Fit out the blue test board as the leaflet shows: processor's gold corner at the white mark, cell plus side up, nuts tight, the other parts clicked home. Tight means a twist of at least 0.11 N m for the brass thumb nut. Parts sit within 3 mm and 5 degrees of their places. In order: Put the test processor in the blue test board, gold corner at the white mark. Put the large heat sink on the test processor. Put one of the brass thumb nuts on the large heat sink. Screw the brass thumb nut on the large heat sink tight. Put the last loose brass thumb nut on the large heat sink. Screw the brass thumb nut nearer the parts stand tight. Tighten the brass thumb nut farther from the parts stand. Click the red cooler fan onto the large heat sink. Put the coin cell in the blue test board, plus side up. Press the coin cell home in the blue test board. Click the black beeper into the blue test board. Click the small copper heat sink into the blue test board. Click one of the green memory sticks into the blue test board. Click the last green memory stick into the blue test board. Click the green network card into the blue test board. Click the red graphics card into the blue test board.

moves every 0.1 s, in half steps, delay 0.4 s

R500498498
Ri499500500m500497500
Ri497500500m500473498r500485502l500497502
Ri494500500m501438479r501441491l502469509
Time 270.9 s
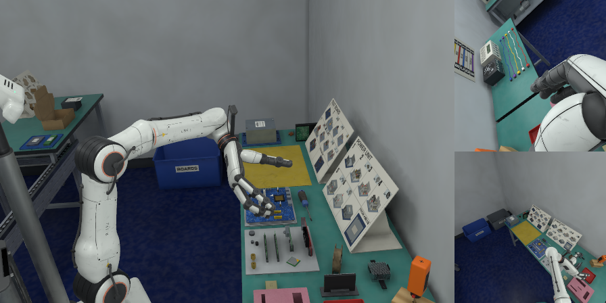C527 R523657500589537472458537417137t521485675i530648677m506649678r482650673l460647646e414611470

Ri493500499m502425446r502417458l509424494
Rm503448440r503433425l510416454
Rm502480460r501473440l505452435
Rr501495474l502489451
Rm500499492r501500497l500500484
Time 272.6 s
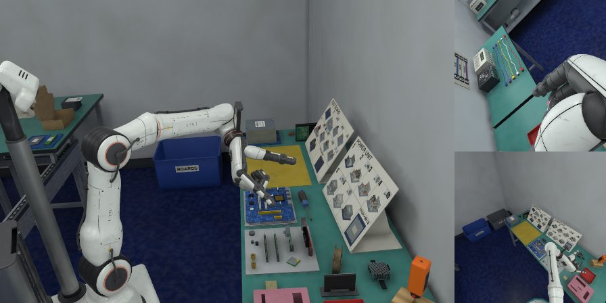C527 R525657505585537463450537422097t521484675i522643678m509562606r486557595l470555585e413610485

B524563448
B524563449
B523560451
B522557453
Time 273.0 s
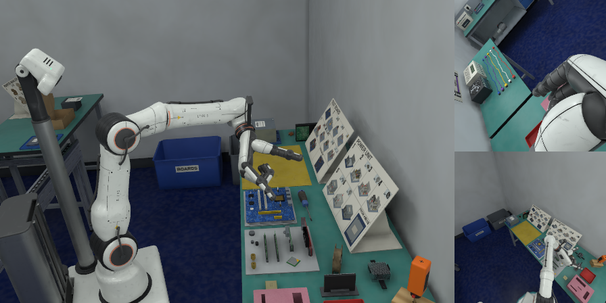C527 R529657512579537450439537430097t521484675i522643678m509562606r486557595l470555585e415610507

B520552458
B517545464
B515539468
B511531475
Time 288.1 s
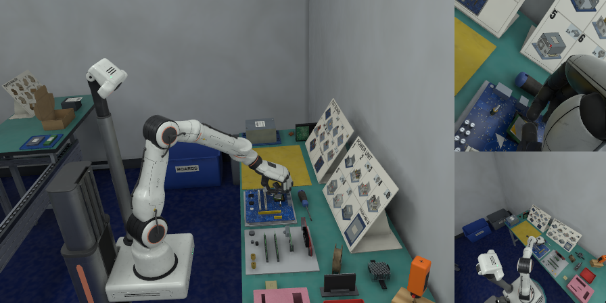C527 R535753631508600500600492494000t524551655i526582656m509562606r486557594l470555585e432639568

R500508498
R500508498
hold
hold
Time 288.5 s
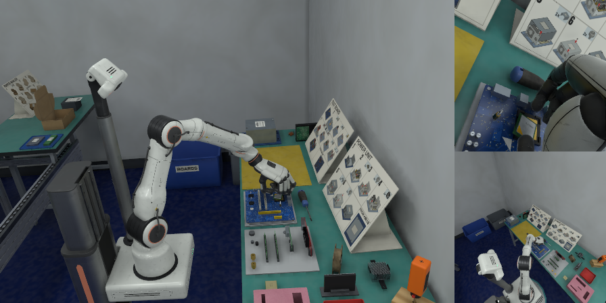C527 R534754632504600500597496474025t523534655i523599657m509562606r486557594l470555585e434641572

Ri500501500
R498494498
R497486497
R497476497504500499500
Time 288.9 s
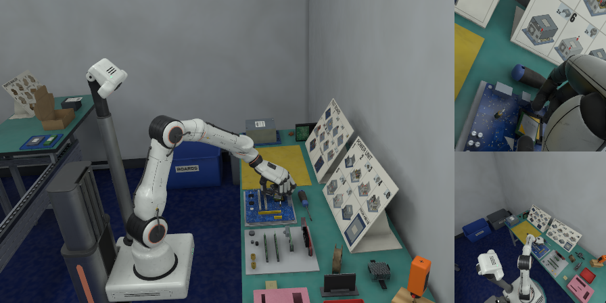C527 R534755632504600499597496475026t523533655i523599656m509562606r486557594l470555585e435641573

R495468495505500497500
R494458491507500496500
R492450490509500496500
R492456491510500498500
R493468495508500498500
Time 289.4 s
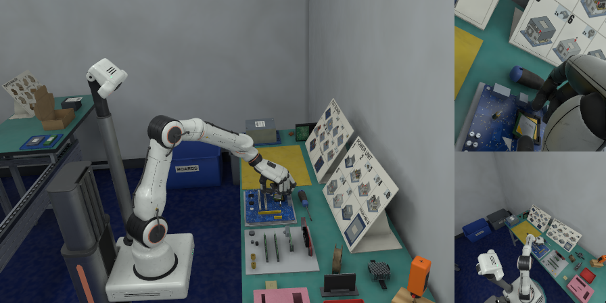C527 R534753632504600500597496474026t524533655i523600656m509562606r486557594l470555585e434640571

R497484497
hold
hold
hold
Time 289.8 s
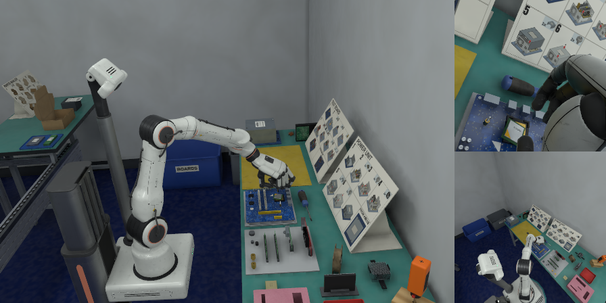C527 R533744631507600507596495474026t524533655i523600656m509562606r486557594l470555585e428637565

hold
Rt500497505i499505507
Rt500484516i497520518
Rt501468521i498537519
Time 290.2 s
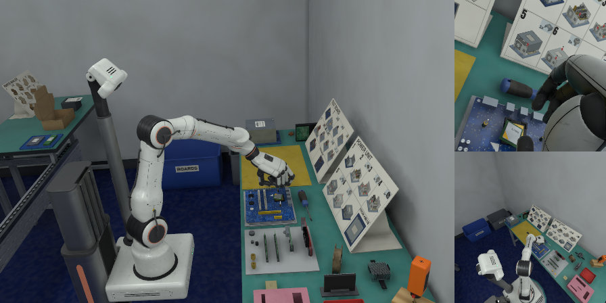C527 R532742631507599508596495474026t524533655i523600656m509562606r486557594l470555585e427637564

Rt500462514i500534511
Rt499469503i501524500
Rt498484498
Ri500503499
hold
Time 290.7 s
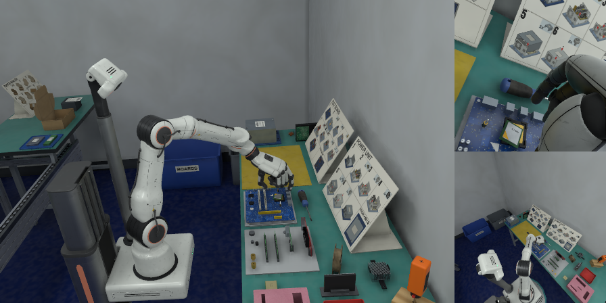C527 R532742631507599508596495474069t524508675i520633677m509562606r486557594l470555585e427637564

Rt499499500
Rt499510501i500494501
R500496498t499517502i500488502
Rt500515501i500488501
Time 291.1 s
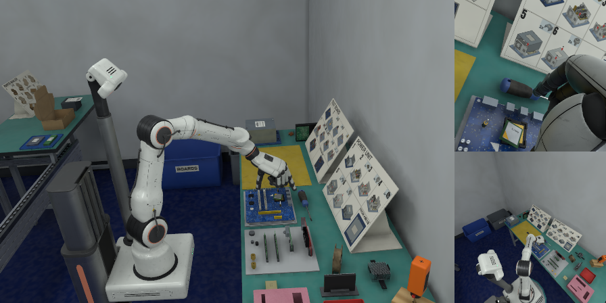C527 R532742631507599508596495474097t522485675i521645677m509562606r486557594l470555585e427637564

Rt500512500i500495498
Rt500511500
Rt500512500i500495499
R500502498t500511500i500490500
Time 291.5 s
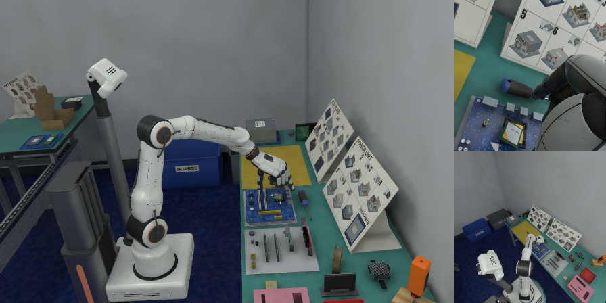C527 R533742631507599508596495474078t521498677i521633680m509562606r486557594l470555585e427637564

R500510498t500510500i500488500
R500516500t500509500i500488500
R500520500t500509500i500488500
R500522500t500508500i500488500
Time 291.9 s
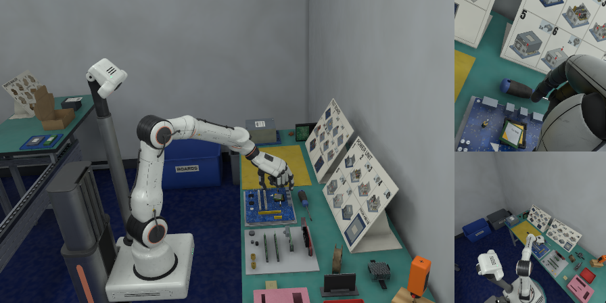C527 R533742631507599508596495474061t521513677i521628678m509562606r486557594l470555585e427637564

R500520500t500509500i500488500
R498514500t500509500i500488500
Rt500504500i500498500
R500500498t500503499i500495499m500500498r500500498l500500499
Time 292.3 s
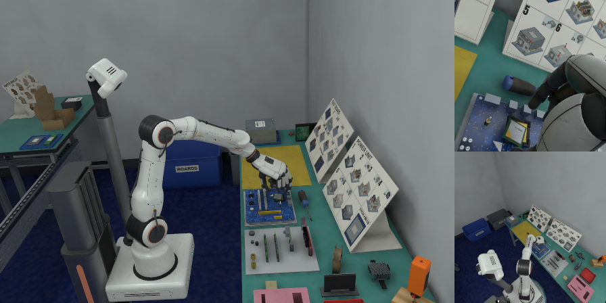C527 R533746631507599508596495474041t521524677i521611678m509562606r486557594l470555585e429637565

Rt500501500i500498500m500501500r500501500
Rt500504500i500496500r500500501
Rt500501500i500499500m500500501r500500501l501500500
Rt500505499i500495499m500500498r500500497l501500498
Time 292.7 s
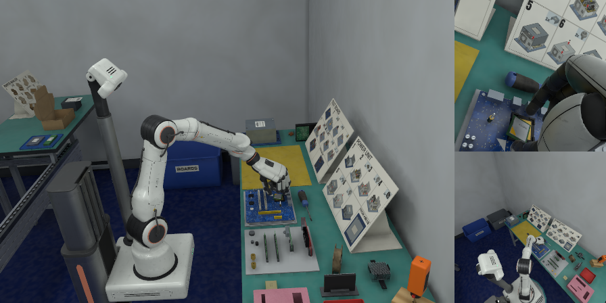C527 R533749631507599508596495474027t521533677i522601678m509561605r486557594l470555585e430638567

R500500498500500502500t500501500i500499500m500500501r500500499l501500500
R500504500499500504500t500504499i500496499m500500499r500500498l500500499
R500506500t500499500i499500500m500500501r500500502l500500502
R500506500t500502500i500498500r500500501l500500501
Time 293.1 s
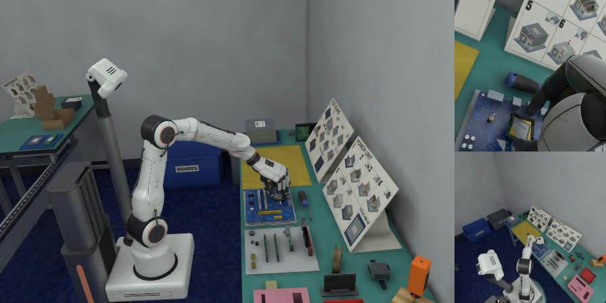C527 R533749631507599508596495474023t521536677i522597678m509562605r486557594l470555584e430638567

R500504498t500504500i500496500m500500496r500501496l500501497
R500502498r500500496l501501496
R500502498t500497501i499502501m500500502r500500502l500500502
R498502498i499504501m500500503r500500503l500500503
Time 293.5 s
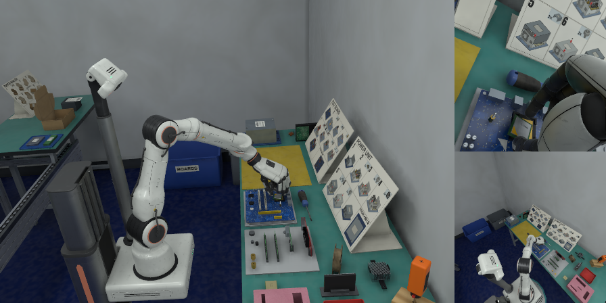C527 R533750631505600508597497474019t521538676i522595677m509562604r486557593l470555584e431638567

R498502498m499500503r500500503
R500502498t500499500m499500502l501500501
R500502498
hold
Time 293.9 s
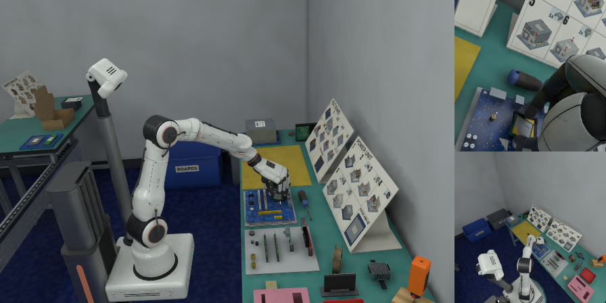C527 R533751631505600508597497474017t521540677i522594678m509561603r486557592l470556583e431639568

hold
Rt500504500i500495500m500501500
Rt500506500i500493500
R498498498
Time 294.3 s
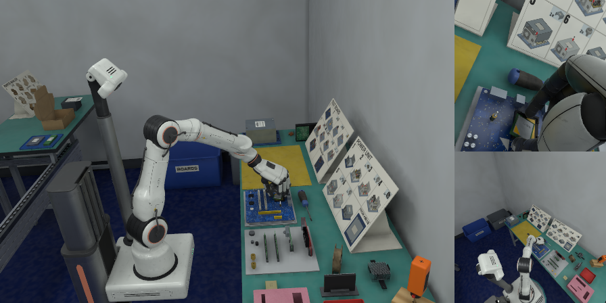C527 R533752631505600508597497474020t521538677i521596678m509561605r486557594l470556585e432639568

R498498498t500502500i500496499
Rt500505499i501493498m500500498r500500498l500500498
Rt500506498i501492498m500499495r500500496l500500496
Rt501508498i501492498r500500496
Rm500500495r500500496l501501496
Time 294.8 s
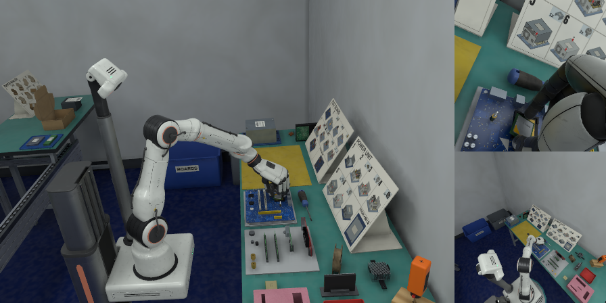C527 R533752631505600508597497474015t521541677i521593679m509562605r486557594l470556585e432639568

Rt500505499i500496499m500500495r500500496l501501496
Rr500500496
Rm500500496r500501496l500501497
Rm500500496r499501496l500501497
